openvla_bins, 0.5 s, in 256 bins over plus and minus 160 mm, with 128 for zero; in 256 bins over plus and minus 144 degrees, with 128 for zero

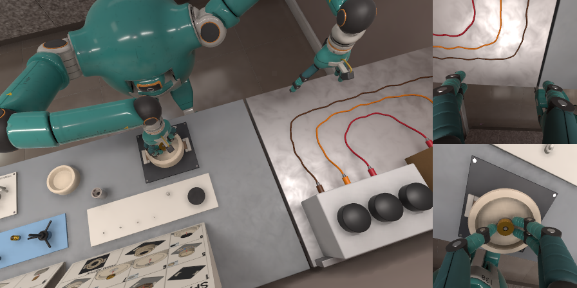R -177 4 832, -2 37 93, -76 59 -26, 25, tips 0 -22 145, 12 20 146, -12 21 146. L 301 -187 743, 3 36 93, -96 28 -8, 126, tips 0 75 145, 12 -74 147, -12 -74 147. Base. Camera 840, -3 -36 -93

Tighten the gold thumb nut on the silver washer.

127 127 128 126 109 78 61 128 126 129 128 129 128 128 129 128 128 128 128 128 128 128 255 128 128 128 128 128 128 128 128 128 128 128 128
